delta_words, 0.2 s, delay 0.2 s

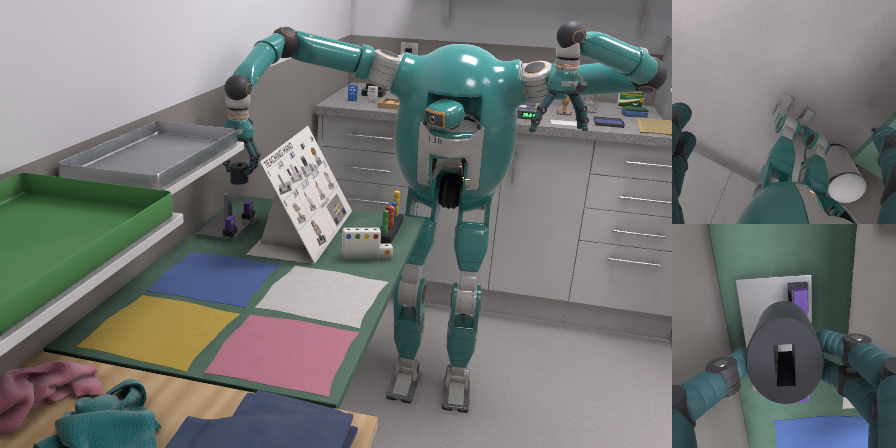R -263 605 1990, -1 100 0, 96 1 -27, 42, tips 0 -30 145, 12 30 146, -12 28 146. L 607 422 1869, 0 100 0, -96 0 -27, 126, tips 0 75 145, 12 -74 147, -12 -74 147. Base. Camera 776, 1 36 93, 100 -3 0

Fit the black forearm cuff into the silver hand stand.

R left 24 near 42 tipaway 0 close 15t500528489i500475493m500476493 L right 0 B500500500
